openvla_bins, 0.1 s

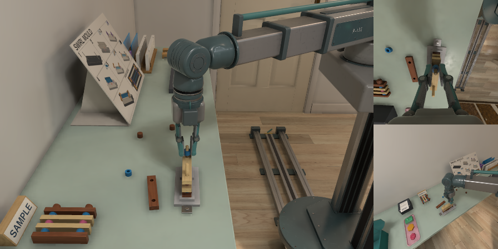R 1 58 821, -1 86 51, 99 -5 11, 16. Camera 554, 1 -86 -50

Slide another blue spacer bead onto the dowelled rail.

128 129 128 128 128 128 0
